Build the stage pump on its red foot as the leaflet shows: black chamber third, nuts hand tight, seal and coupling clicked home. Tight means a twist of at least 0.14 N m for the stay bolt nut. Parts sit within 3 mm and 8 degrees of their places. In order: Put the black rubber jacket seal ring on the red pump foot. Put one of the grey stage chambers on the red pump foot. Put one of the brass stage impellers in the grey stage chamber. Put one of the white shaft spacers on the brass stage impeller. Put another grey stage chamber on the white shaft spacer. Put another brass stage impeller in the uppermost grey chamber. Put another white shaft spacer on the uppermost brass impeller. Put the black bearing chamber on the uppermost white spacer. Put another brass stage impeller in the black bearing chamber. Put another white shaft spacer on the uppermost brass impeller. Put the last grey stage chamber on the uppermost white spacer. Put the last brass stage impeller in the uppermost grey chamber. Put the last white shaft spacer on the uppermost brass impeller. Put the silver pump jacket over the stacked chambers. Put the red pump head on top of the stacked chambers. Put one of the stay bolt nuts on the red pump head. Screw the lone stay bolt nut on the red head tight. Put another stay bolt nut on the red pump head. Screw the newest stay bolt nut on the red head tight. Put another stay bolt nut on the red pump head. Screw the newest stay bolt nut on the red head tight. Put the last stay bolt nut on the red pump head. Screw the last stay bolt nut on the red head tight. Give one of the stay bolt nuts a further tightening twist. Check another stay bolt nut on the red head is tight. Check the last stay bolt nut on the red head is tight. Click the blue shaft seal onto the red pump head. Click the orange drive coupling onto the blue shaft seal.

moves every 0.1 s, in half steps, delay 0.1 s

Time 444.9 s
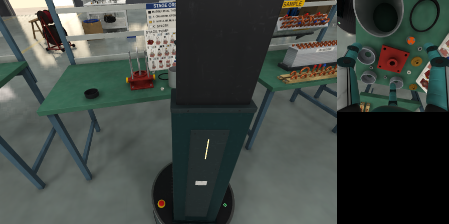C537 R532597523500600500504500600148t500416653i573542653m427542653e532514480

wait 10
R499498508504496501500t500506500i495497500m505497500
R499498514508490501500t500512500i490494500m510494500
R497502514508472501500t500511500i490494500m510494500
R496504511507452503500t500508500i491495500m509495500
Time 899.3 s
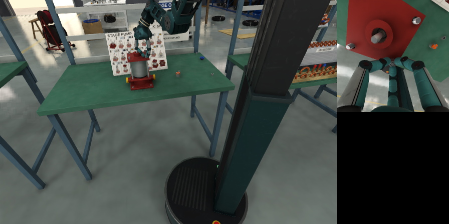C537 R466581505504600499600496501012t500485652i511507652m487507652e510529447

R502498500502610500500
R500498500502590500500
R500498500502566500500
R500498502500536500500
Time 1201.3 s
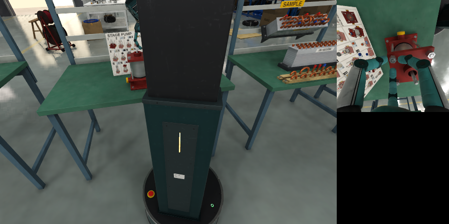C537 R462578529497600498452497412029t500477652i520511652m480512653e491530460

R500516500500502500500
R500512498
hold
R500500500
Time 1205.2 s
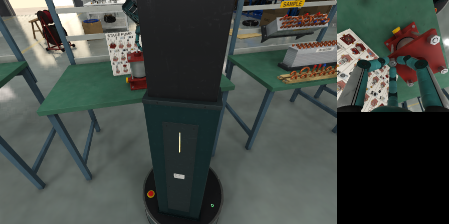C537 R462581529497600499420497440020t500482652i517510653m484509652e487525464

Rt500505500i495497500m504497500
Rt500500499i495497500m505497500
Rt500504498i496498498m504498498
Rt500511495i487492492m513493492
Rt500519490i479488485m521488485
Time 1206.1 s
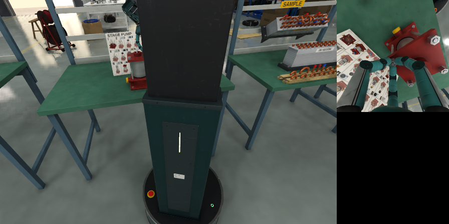C537 R462581529497600499419497442011t500486652i512507652m488507652e486525465

R500500498498572502500i478487485
R500500498498570500500
R500498498500540498500
R500498498500514500500
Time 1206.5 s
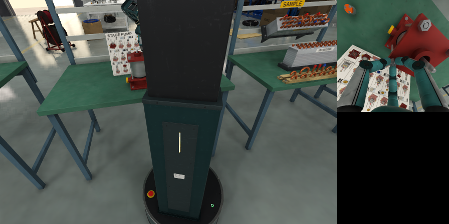C537 R462581529496600500402496478012t500486652i513507652m487507652e483518470

hold
hold
R498500500500498500500t500509495i488493493m513492493
R498500500500496500500t500499500i499500500m501500500
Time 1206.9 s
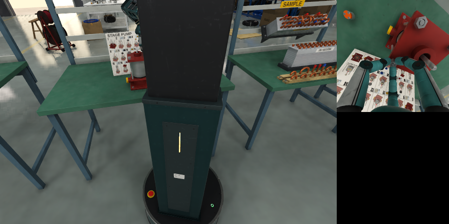C537 R462581529496600501401497484013t500486652i513507652m486508652e483517471

R498500500500494500500i501500500m499500500
R498500500500488500500t500499500i501501500m499501500
R498500500500456500500t500499499i501501499m499501499
R500500500500420500500t500498499i502501499m498501499
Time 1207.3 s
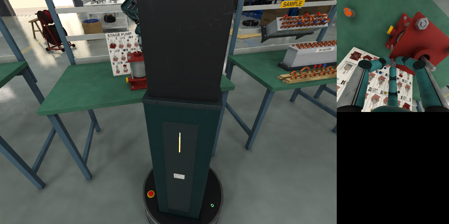C537 R462581529496600500403497478017t500483653i514508653m485509653e483518470

R500500500500398500500t500495500i504502500m496502500
R502500500500390500500
R502500500500388500500
R502500500502394500500
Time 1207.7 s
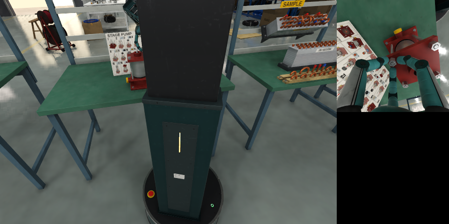C537 R462581529497600497438496421025t500479652i518510652m482511652e489528462

R502500500502432500500
R502500500502474500500
hold
hold
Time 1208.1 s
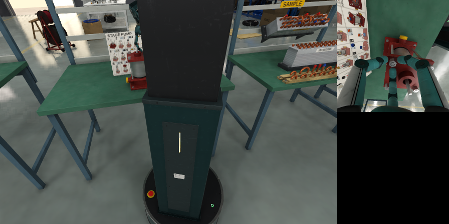C537 R462581529499600497485497401027t500478652i518511652m481511652e494533458

R500486500
R500472500
R500462500
R500462498
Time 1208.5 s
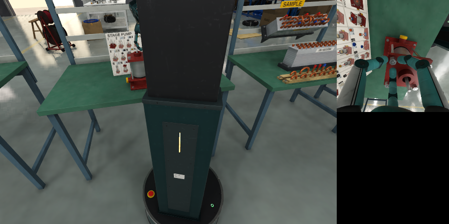C537 R462578529499600497485497401027t500478652i518511652m481511652e494533458

R500476500
R500492500i501500500
hold
hold
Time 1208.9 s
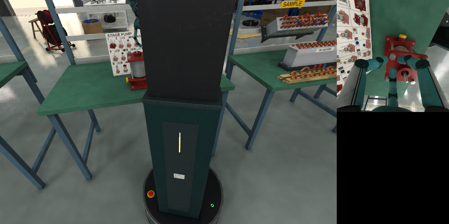C537 R462573529499600497484497401027t500478652i519511652m481511652e493532459

R498480502500496502500t500499500i501501500
R497460504500492502500
R497450506499490504500
R495454503499490504500
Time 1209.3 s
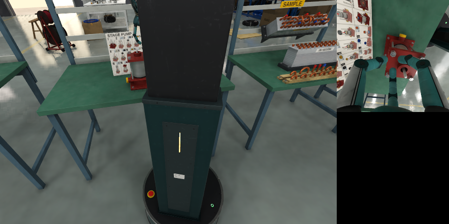C537 R461568529498600497488497401029t500477652i520511652m481511652e493531460

R498470502
hold
hold
hold
B496500503
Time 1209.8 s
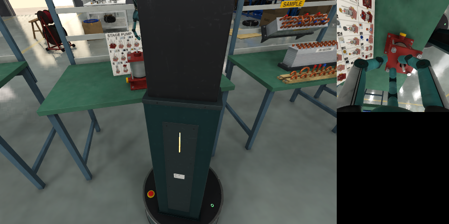C537 R461562530496600497492496400029t500477652i520511652m481511652e493530462

B483500512
B468499525
R496496489 B456499534
B454499535
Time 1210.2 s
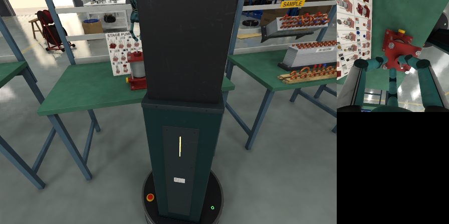C537 R456563523496600496495495400029t500477652i520511652m481511652e489530454

B461499529
B475499520
hold
hold
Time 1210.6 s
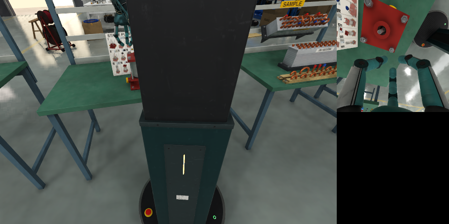C537 R441561497497600497504498400029t500477652i520511652m481511653e481530436

hold
hold
hold
hold
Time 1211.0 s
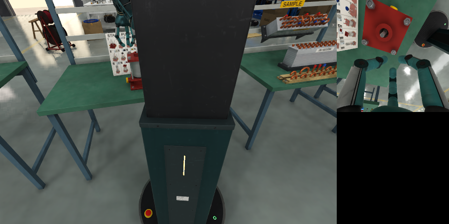C537 R442563501496600496503496400029t500477652i520511652m481511653e482530436

hold
hold
hold
hold
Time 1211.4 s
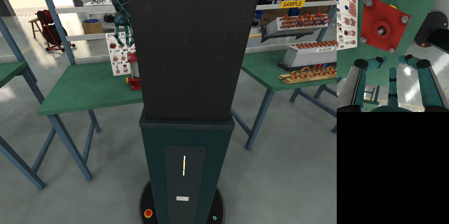C537 R442562499497600496503497400029t500477652i520511652m481511653e482530436

R498510498
R499522496
R499542496
R500554500
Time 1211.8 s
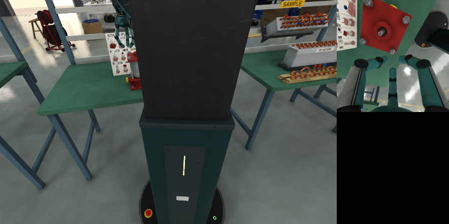C537 R442565499497600496504496400029t500477652i520511652m481511653e482531435

R500550502
R500534502
hold
R500504498
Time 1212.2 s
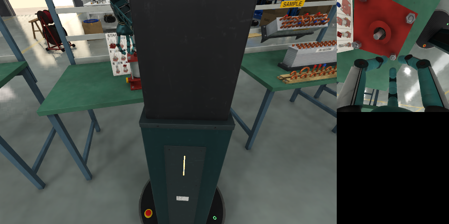C537 R442575500497600496503496400029t500477652i520512652m481511653e483532433

hold
hold
R502504502498510500500
R502510502496520497500
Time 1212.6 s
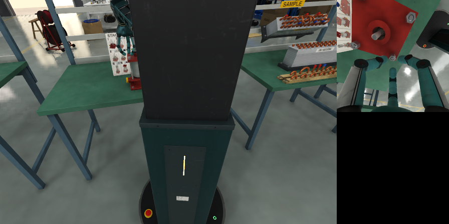C537 R442575499497600496503496400029t500477652i520512652m481511653e483533433

R502516502496518497500
R500520500496512497500
R500520500
R500518500
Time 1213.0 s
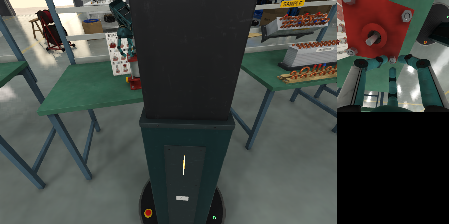C537 R442578500498600494492494401029t500477652i520512652m481511653e482531434

hold
R500504500
hold
hold
hold
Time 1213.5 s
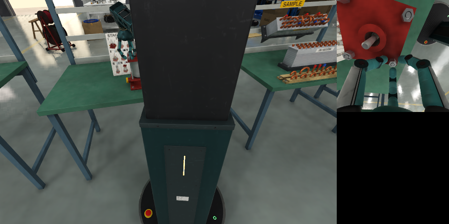C537 R442581500498600494491493401029t500477652i520512652m481511653e482531434

Rt500503500i498499500m502499500
Rt500505500i496498500m504497500
Rt500505500i496498500
Rt500505500i496497500m505497500
Rt500505500i496497500m505497500
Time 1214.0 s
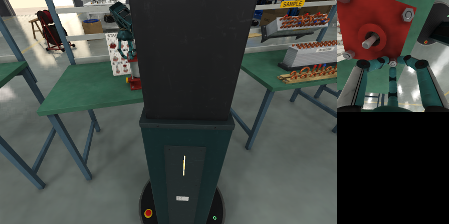C537 R442581500498600494491494401021t500481652i517510653m484509653e482531434

Rt500505500i496497500m505497500
Rt500500499i495497500m501500500
Rt500502499i498499499m503498498
Rt500509496i490494494m512493493
Rt500515493i484491489m519489488
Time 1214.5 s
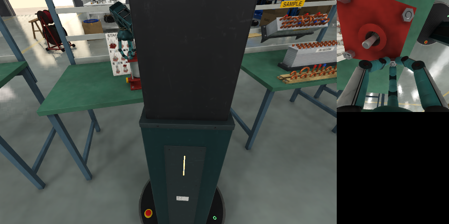C537 R442581500498600494491494401014t500484653i513507653m487508653e482531434

R500500500500506500500t500515493i484490490
R502498500500528500500
R502498500500552500500
R502498500500576500500t500515492i483490489m519489488
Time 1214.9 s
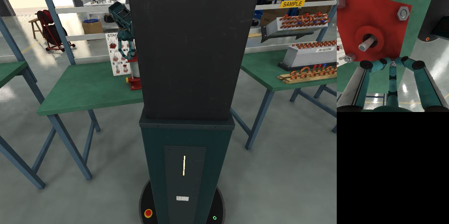C537 R442581500497600494478493403012t500486652i512507652m488507652e481531435

R502498500500584500500t500517491i481489487m521487486
R502498500500558500500t500519490i478487485m524486484
Ri476486484m527484482
hold
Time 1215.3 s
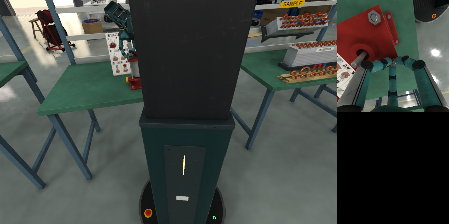C537 R443581500494600496437494423012t500489651i513508652m486508653e477526438

R495498495t500514492m527484482
Rt500511494i481490488m521488487
R495498495500496500500t500504498i493496497m508496496
R495500495500494500500t500499500i501500500m499500500
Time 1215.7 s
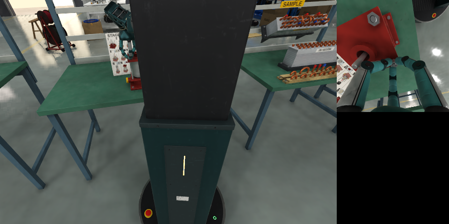C537 R443581500495600496436494423012t500489651i513508652m486508654e477526438

R495500495500492500500t500499500i501501500
R495500495498488500500t500499500i501501500m499501500
R496500497498476500500t500499499i502501499m499501499
R498500500500466500500t500495499i504503499m496502499
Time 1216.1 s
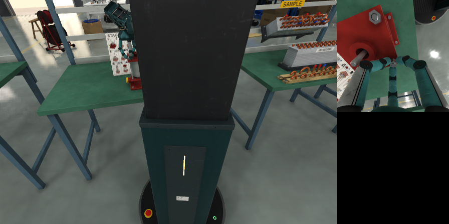C537 R442581500495600496442494419018t500485652i515509653m483510654e477526438

R498500500500474502500t500493499
Rt500493500
Rt500497501m499500500
Ri500500501
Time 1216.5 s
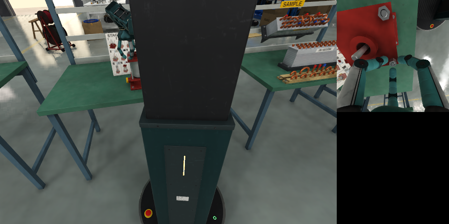C537 R442581500495600495454493411029t500477652i519511652m480511653e478528437

R500498500
R500486500
R500472500
R500462500
R500464498
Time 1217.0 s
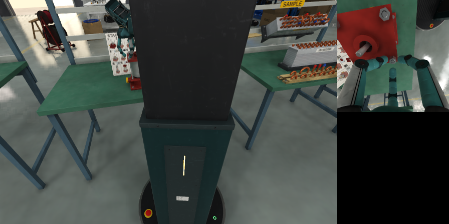C537 R442577500495600495454493411028t500478652i519511653m480511653e478528437

R500476500
hold
hold
hold
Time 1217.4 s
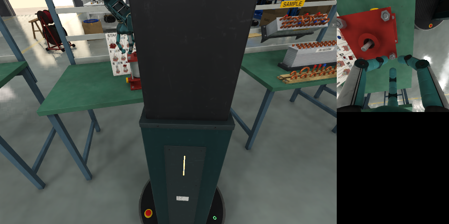C537 R442573500495600495454493411028t500478652i519511653m480511653e478527437

R500492500
R500482500
R500472500
R500466498
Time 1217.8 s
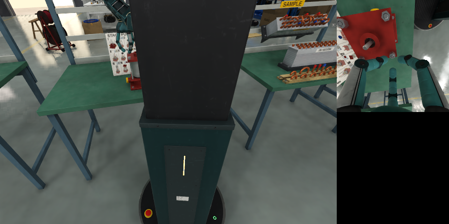C537 R442570500495600495454493411028t500478652i519511653m480511653e478527438

R500468500
R500474500
R500484500
hold
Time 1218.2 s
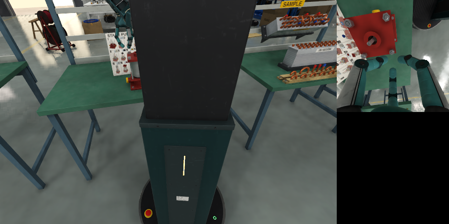C537 R442564500495600495454493411028t500478652i519511653m480511653e477526439

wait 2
Rt500497501i503502500m498501500
Rt500482505i516509504m485509504
Rt500461505i535520504m466520504
Rt500451500i545526500m455526500
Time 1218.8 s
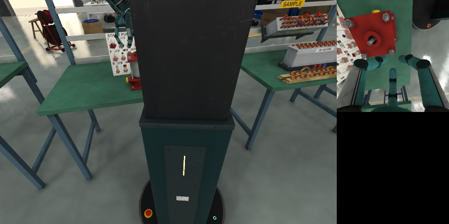C537 R442564500495600495454493411039t500472655i524514654m476514654e477525439

Rt500459495i538522495m462522495
Rt500476495
Rt500490497i509505497
hold
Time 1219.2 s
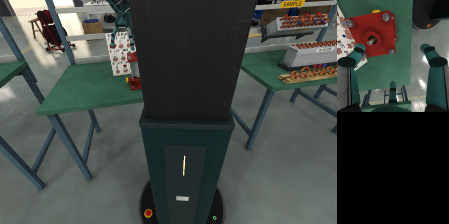C537 R442564500495600495454493411146t500418654i570540653m430541654e477525439

hold
hold
R516496501500502498500t500511500i495497500m505497500
R538494503502506498500t500513500i490494500m510494500
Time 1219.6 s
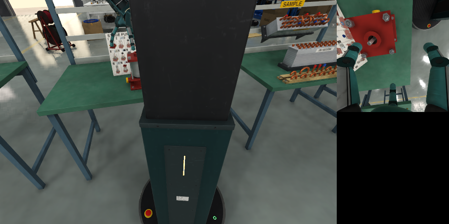C537 R442564500495600495454493411148t500415652i573542653m427542652e477525439

R572500508502512498500t500511500i490494500m510494500
R602506509500514498500t500507500i491495500m510494500
R624514511501514496500t500505500i491495500m510494500
R632520511501512496500t500504500i491495500m510494500
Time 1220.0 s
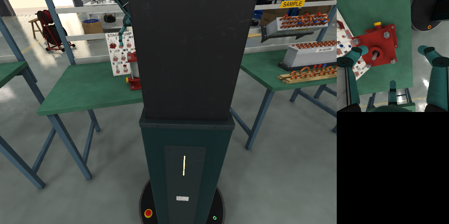C537 R456564501496600496448495415124t500430653i561535653m439535653e484530438

R633526509500512498500t500505500i491495500m510494500
R633528509500512498500t500507500i491495500m510494500
R631528509500512498500t500508500i490494500m510494500
R633526509500512498500t500508500i490494500m510494500
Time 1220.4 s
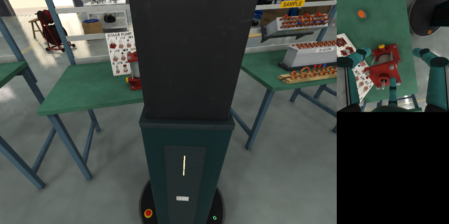C537 R484569503497600497440496420101t500437653i550529653m452528653e498537434

R633528509500512498500t500508499i490494497m510494494
R633528509503512496500t500508499i490494492m510494489
R631530509503512496500t500508500i490494488m510494485
R631528509500512498500t500511496i491495487m504498493
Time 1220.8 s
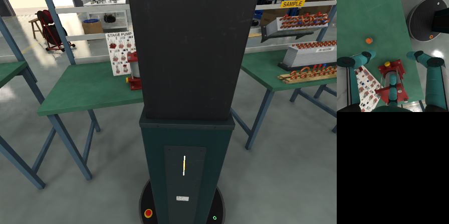C537 R512575504498600497433497425073t500448652i537521649m466520647e509540431

R633528507500512498500t500512492i496498493m503498495
R633528507503510496500t500511489i498499496
R633528509503510496500t500510490i500500499m501500500
R631528509502510498500t500507498i494497497m505497497
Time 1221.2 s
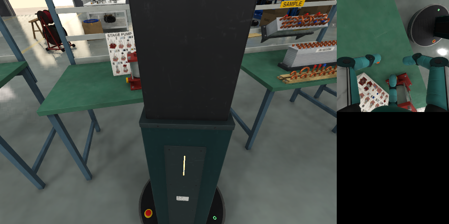C537 R540581505499600498428498431052t500463644i528516638m472516637e519540431

R631528509502510498500t500497503i499500499m501500499
R631528507502510498500t500499499
R625526507503510496500t500502496i499500499m501499499
R613524507503508496500t500506496i494496497m507496497
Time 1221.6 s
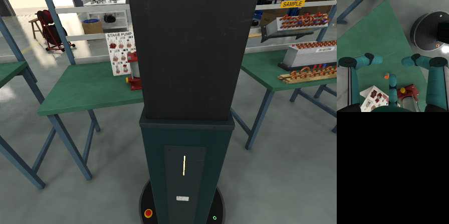C537 R568587506499600499423498437047t500465642i526515636m474515636e531536435

R584518506502506498500t500501497i501501501m499501501
R552510504502504498500
R524504503
Rm498501500
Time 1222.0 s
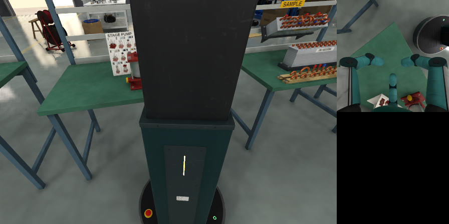C537 R587591507499600500420499440044t500469637i526515636m474515636e540531439

hold
hold
hold
R500500500 B505500501
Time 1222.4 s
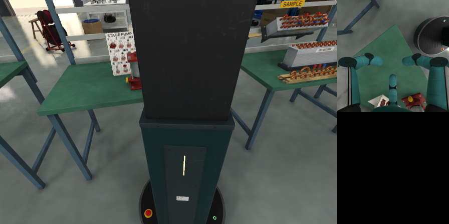C537 R587591507500600500420500441047t500468637i527516636m473516636e541531439

B514500502
B525500507
B535501513
B544501518
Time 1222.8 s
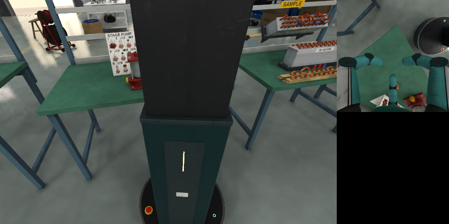C537 R589591510500600501419501442047t500468637i527516636m473516636e542531444

B551502518
B558502519
B563503518
B567503517
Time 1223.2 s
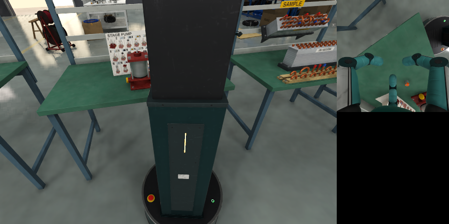C537 R586591535500600500421500439047t500468637i527516637m473516636e541531466

B570503516
B570503513
B569503512
B567502511
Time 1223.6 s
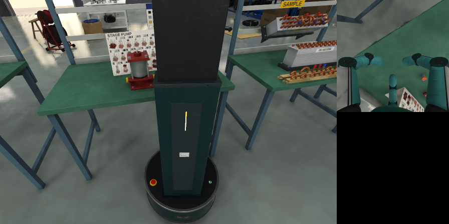C537 R581591567500600500424500435047t500468637i527516636m473516636e539531496

B563502509
B557502508
B549502506
B541501504
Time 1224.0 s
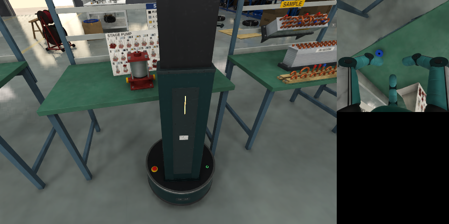C537 R576591597500600500426500432047t500468637i527516637m473516636e537531524

B532501502
B523501502
B512501501
hold
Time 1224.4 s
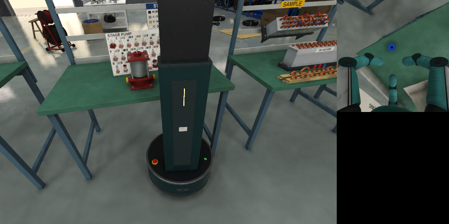C537 R574592612500600500427500431047t500468637i527516637m473516636e535531538

hold
hold
hold
hold
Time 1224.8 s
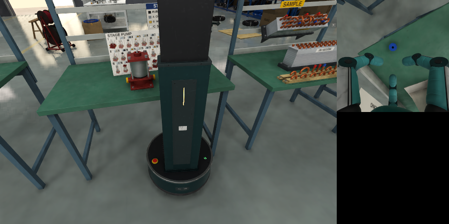C537 R574591612500600500427500432047t500468637i527516636m473516636e536531539

hold
hold
hold
hold
